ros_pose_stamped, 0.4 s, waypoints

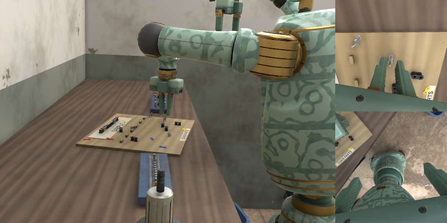R 394 -118 1172, 0 0 -100, 0 -100 0, 110. L 531 44 894, 1 0 -100, -98 -21 -1, 16. Camera -229 1091 1205, 57 -79 -23, -81 -59 5
right_pose: {position: {x: 0.3943, y: -0.1181, z: 1.1715}, orientation: {x: -1.000, y: 0.000, z: 0.001, w: 0.000}}
right_gripper: {position: 0.1100}
left_pose: {position: {x: 0.5313, y: 0.0438, z: 0.8944}, orientation: {x: -0.779, y: 0.628, z: -0.003, w: 0.002}}
left_gripper: {position: 0.0161}

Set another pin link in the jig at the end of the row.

right_pose: {position: {x: 0.3945, y: -0.1182, z: 1.1714}, orientation: {x: -1.000, y: 0.000, z: 0.001, w: 0.000}}
left_pose: {position: {x: 0.5314, y: 0.0442, z: 0.8806}, orientation: {x: -0.779, y: 0.627, z: -0.003, w: 0.002}}
